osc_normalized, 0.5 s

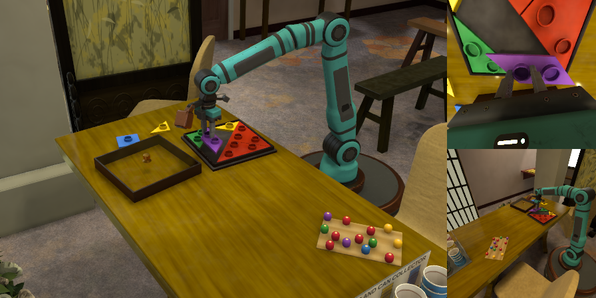R 694 -192 89, 0 0 -100, -11 99 0, 34. Base. Camera 1700 1205 1041, -53 -68 -51, -79 61 0

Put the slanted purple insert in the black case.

[0.004, -0.008, -0.115, 0.009, -0.007, 0.001, 0.52, 0.000, 0.000, 0.000]
